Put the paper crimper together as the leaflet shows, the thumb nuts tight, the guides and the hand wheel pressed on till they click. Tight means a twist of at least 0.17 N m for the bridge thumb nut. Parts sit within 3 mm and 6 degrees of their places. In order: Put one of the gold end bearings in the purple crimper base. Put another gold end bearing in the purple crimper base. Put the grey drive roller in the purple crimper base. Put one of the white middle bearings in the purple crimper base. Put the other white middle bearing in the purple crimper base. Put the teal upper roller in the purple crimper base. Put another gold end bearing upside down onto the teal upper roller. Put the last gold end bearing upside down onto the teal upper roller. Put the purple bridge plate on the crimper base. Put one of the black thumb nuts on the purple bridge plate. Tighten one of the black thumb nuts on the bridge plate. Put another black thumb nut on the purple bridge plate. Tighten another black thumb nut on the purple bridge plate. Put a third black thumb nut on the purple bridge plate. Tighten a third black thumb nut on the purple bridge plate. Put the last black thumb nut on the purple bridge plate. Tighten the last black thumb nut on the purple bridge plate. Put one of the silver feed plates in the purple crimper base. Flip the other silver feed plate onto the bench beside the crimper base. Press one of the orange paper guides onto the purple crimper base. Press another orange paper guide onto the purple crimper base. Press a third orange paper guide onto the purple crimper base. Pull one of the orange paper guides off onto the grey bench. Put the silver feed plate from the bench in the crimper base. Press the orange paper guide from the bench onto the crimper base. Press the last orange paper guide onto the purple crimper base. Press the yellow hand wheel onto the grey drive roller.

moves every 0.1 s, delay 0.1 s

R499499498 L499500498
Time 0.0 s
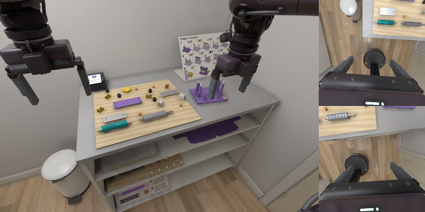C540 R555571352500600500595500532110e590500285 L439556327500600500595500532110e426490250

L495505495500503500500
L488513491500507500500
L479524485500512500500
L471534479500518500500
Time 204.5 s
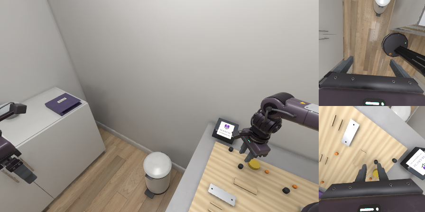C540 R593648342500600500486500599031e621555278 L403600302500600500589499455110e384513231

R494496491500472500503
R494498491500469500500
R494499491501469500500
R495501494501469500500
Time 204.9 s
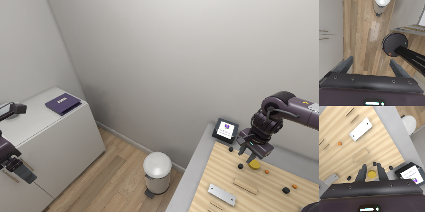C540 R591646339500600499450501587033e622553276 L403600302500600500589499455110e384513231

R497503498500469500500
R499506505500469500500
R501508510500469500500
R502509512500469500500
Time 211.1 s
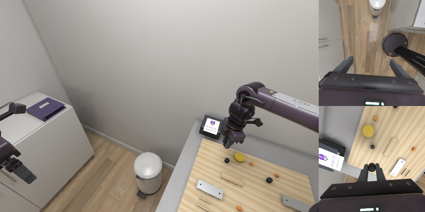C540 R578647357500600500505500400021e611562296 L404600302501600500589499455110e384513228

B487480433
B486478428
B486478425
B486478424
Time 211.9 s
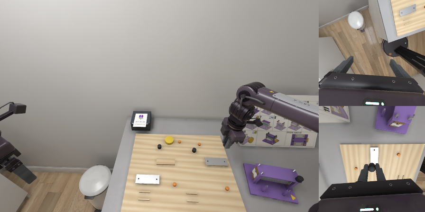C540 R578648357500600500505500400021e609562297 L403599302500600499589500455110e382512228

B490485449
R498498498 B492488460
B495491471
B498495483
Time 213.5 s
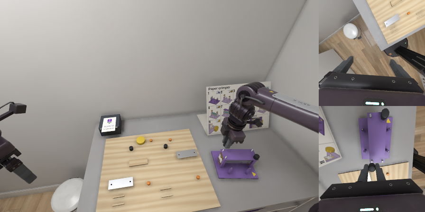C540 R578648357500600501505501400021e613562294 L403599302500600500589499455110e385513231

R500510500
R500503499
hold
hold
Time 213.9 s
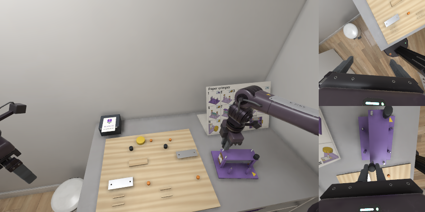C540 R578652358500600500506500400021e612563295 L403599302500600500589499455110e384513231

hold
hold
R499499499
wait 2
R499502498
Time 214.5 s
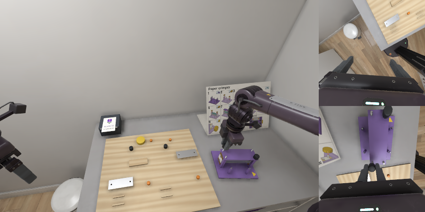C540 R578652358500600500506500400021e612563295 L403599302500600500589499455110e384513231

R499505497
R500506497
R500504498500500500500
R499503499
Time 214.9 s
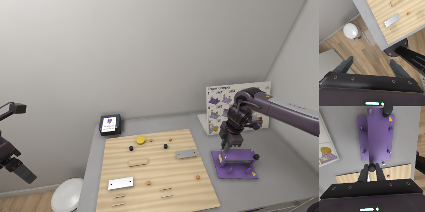C540 R578654357500600500506500400021e612564295 L403599302500600500589499455110e384513231

hold
R500501499
R500502499
hold
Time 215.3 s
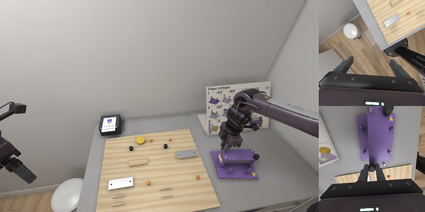C540 R578655357500600500506500400021e611564295 L403599302500600500589499455110e385513231

R500503499
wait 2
R501502498
R502501498499500500500
hold
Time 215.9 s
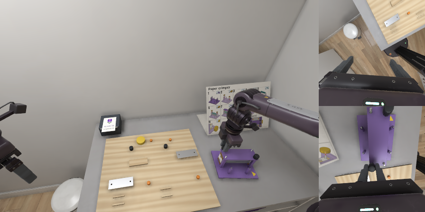C540 R578655358500600500506500400021e611564296 L403599302500600500589499455110e385513232

hold
hold
R500500498
hold
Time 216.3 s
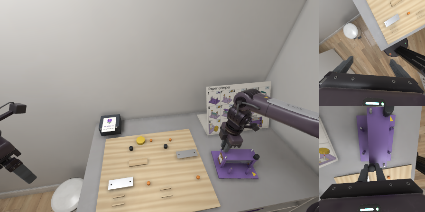C540 R578655357500600499506499400021e611564295 L403599302500600500589499455110e384513231

hold
hold
R499502499
R499504499501500500500
R499504499
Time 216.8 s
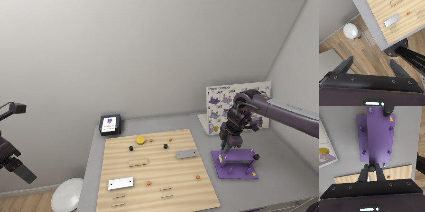C540 R578656357500600499506499400021e611565296 L403599302500600500589499455110e384513231

R499503499
hold
R499500499500504500500
R500500499500524500500
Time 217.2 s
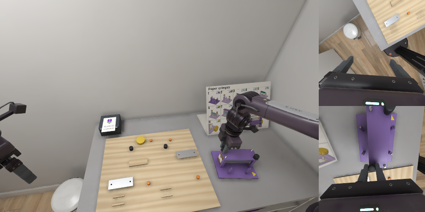C540 R578658357500600500506500400021e611565296 L403599302500600500589499455110e384513231

R500500499500546500500
R500500499500557500500
R499500499500559500500
R499500498500558500500
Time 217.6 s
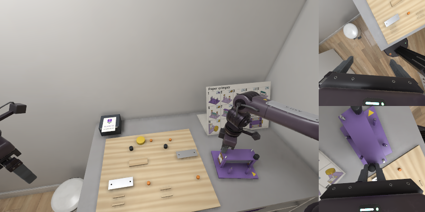C540 R578658357500600500449500414021e611566296 L403599302500600500589499455110e385513231

R499500498500558500500
R499500498500559500500
R499500498500559500500
R499500498500558500500
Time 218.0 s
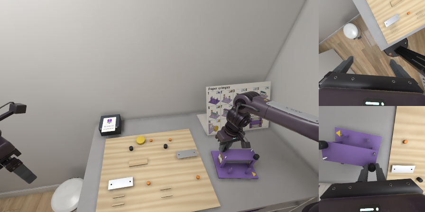C540 R578658357500600500401500485021e611567295 L403599302500600500589499455110e384513231

R499500498500558500500e498502502
R499500498500558500500
R499500498500559500500
R499500498500559500500
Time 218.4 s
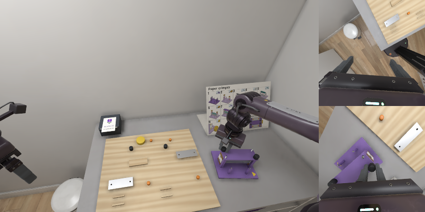C540 R578658357500600500426500567021e611568295 L403599302500600500589500455110e384513231

R499500499500558500500
R499500499500558500500
R499500499500559500500
R499500499500558500500e498501502
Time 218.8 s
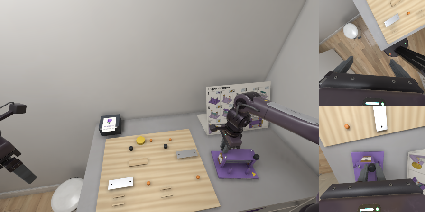C540 R578658357500600500506500600021e611569295 L403599302500600500589500455110e384513231

R499500499500558500500
R499500499500559500500
R499500499500559500500
R499500499500558500500
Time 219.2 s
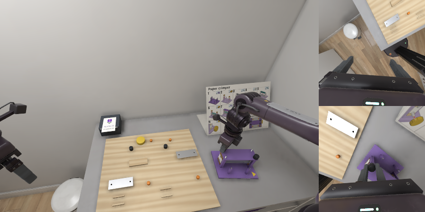C540 R578658357500600500581500558021e611570295 L403599302500600500589499455110e384513231

R499500499500558500500
R499500499500559500500
R499500499500555500500
R499500499500534500500
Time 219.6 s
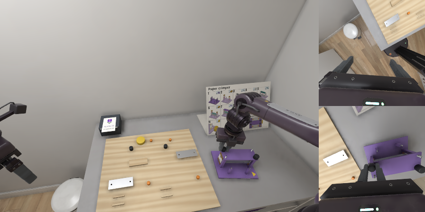C540 R578658357500600500596500473021e611571294 L403599302500600500589499455110e384513231

hold
hold
hold
R499500499500500500510
R499500499500500500507
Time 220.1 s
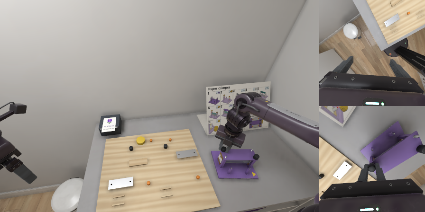C540 R578658357500600500584500446021e611572294 L403599302500600500589499455110e384513231

hold
hold
hold
hold
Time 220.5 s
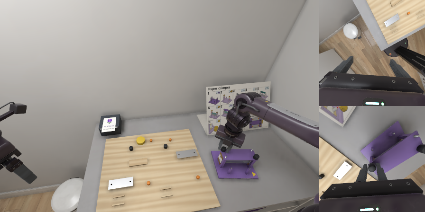C540 R578658357500600500584500446031e610572294 L403599302500600500589499455110e384513231

R500498498500486500500
R500498498501463500500
R500498499501447500500
R500498499500442500500e498495505
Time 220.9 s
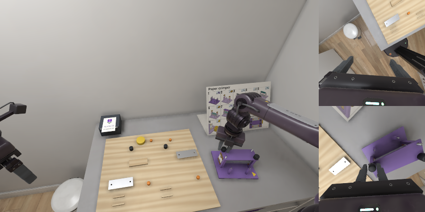C540 R578658357500600500595500469028e611572294 L403599302500600500589499455110e384513231

R500499499500442500500
R499499499500442500500
R500499498500441499500
R500499498501441500500
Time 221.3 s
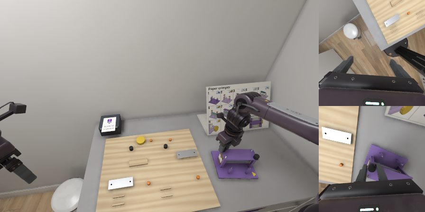C540 R578658357500600500584500554028e611569294 L403599302500600500589499455110e384513231

R500499498501442500500
R500499498500442500500
R499499499500442500500
R499499499500442500500
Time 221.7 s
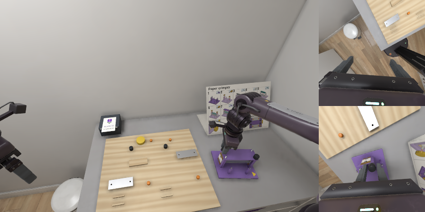C540 R578658357500600500511500599028e611569294 L403599302500600500589500455110e384513231

R499499499500441500500
R500499499501441500500
R500499498501442500500
R500499498500442500500
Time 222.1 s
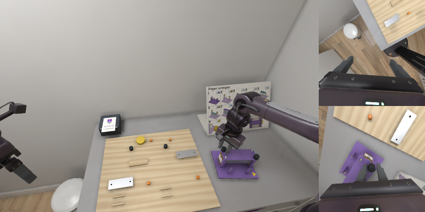C540 R578658357500600500429500570028e611568295 L403599302500600500589499455110e385513231

R499499499500442500500
R499499499500442500500e498495504
R499499499500441500500
R500498499501441500500
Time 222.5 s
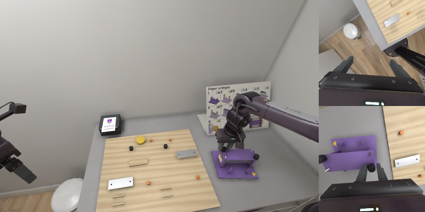C540 R578658357500600499401500490028e611567295 L403599302500600500589499455110e384513231

R500499498500442500500
R500499498500442500500
R499499499500455500484
R500499499500479500500
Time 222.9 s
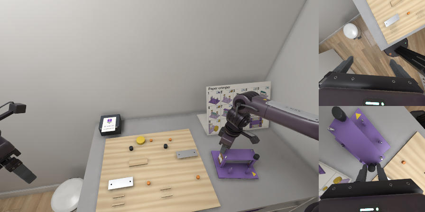C540 R578658357500600499445500416028e611565296 L403599302500600500589499455110e384512231

R500499499500495500500
hold
hold
hold
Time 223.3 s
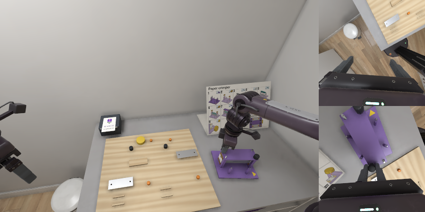C540 R578658357500600499462499407021e611565296 L403599302500600500589499455110e385512231

R499499499500513500500
R499499499500537500500
R499499499501553500500
R499499498501557500500
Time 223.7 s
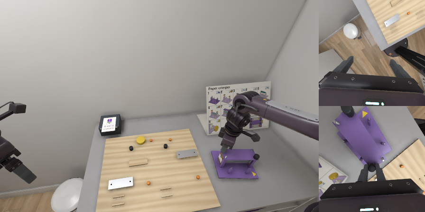C540 R578658357500600499439499420021e611566296 L403599302500600500589499455110e384512231

R499499498500558500500
R499499498500559500500
R499499498500558500500
R499499498500558500500
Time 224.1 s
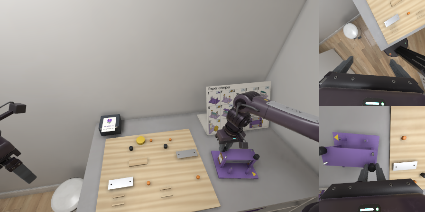C540 R578658357500600500400500496021e611567295 L403599302500600500589499455110e384512231

R499499498500559500500
R499499499500559500500e497500504
R499499499500558500500
R499499499500558500500
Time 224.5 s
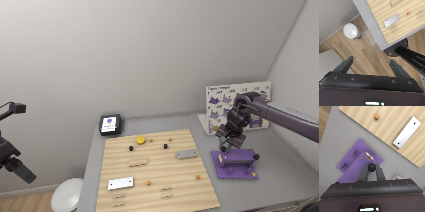C540 R578658357500600500434500575021e611567295 L403599302500600500589500455110e384512231

R499499499500559500500
R499499499500559500500
R499499499500558500500
R499499499500558500500
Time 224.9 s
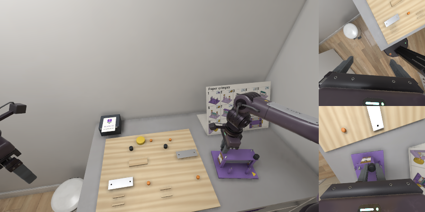C540 R578658357500600500517500599021e611568294 L403599302500600500589499455110e384513231

R499499499500558500500
R499499499500559500500
R499499499500559500500
R499499499500558500500
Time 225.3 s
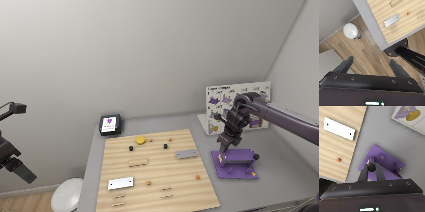C540 R578658357500600500587500549021e611570294 L403599302500600500589500455110e384513231

R499499499500558500500
R499499499501559500500
R499499499501545500500e499500501
R499499499500522500500
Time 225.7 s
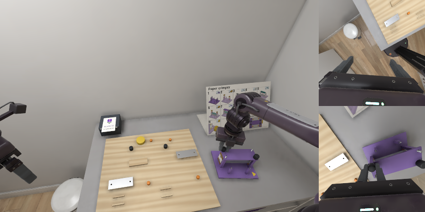C540 R578658357501600500593499463021e610572294 L403599302500600500589499455110e384513231

hold
hold
R499499499500499500510
R499499499501499500507
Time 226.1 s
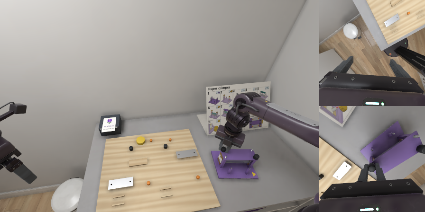C540 R578658357501600500584499446021e610571294 L403599302500600500589500455110e384513231

hold
R499499499500500500500
hold
hold
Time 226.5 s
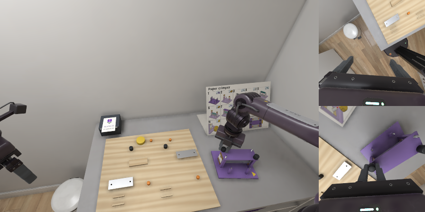C540 R578658357501600500584499446021e610571294 L403599302500600500589499455110e384513231

hold
hold
hold
hold
